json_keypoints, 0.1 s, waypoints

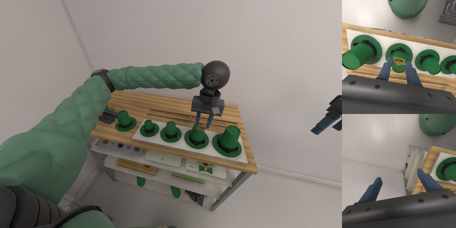R 551 -455 216, 0 0 -100, -42 91 0, 89. L 512 -27 172, -2 0 -100, 5 100 0, 33. Base. Head 14 39. Camera 143 17 518, 74 19 -64, 25 -97 0
{"right": {"points": [551.4, -454.8, 335.9, 574.1, -504.3, 215.8, 527.9, -405.3, 215.9]}, "left": {"points": [514.4, -27.3, 292.3, 513.2, -0.5, 172.3, 510.6, -53.6, 172.3]}, "base": [0.0, 0.0, 0.000], "head": [0.249, 0.687]}

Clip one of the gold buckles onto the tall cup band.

{"right": {"points": [552.2, -454.1, 335.9, 574.1, -503.8, 215.7, 528.8, -404.4, 216.0]}, "left": {"points": [506.3, -125.7, 280.8, 505.3, -101.2, 160.8, 502.6, -150.7, 160.9]}, "head": [0.251, 0.688]}
